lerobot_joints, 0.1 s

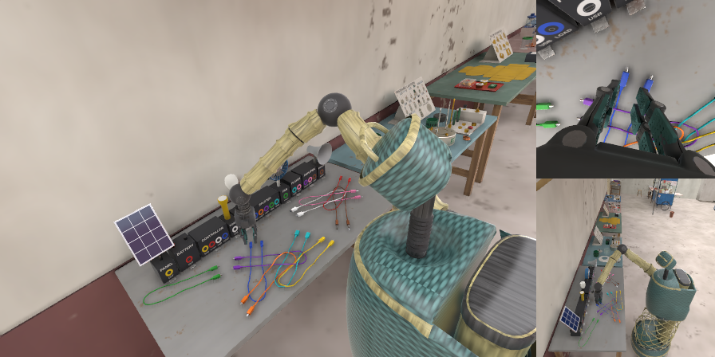R joints 127 9 40 99 -49 -51 97, 731 26 70, 0 -1 -100, -64 -77 1, 30. Torso joints 548. Base. Camera -153 532 976, 68 -51 -52, -66 -74 -14
{"j1.pos": 127.4, "j2.pos": 9.2, "j3.pos": 39.7, "j4.pos": 98.8, "j5.pos": -48.9, "j6.pos": -51.0, "j7.pos": 96.7, "grip.pos": 27, "t1.pos": 548.0, "forward.pos": 0.0, "left.pos": 0.0, "turn_left.pos": 0.0}

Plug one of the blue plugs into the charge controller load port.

{"j1.pos": 126.8, "j2.pos": 8.6, "j3.pos": 39.5, "j4.pos": 98.4, "j5.pos": -49.0, "j6.pos": -50.5, "j7.pos": 96.8, "grip.pos": 27, "t1.pos": 547.9, "forward.pos": 0.0, "left.pos": 0.0, "turn_left.pos": 0.0}
